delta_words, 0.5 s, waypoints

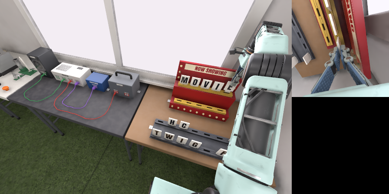R 503 490 566, 0 100 0, 32 0 95, 5. Base. Camera 751, 0 74 68, 100 0 0

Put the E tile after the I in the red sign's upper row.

R down 12 away 1 tipaway 0 close 5 B500500500
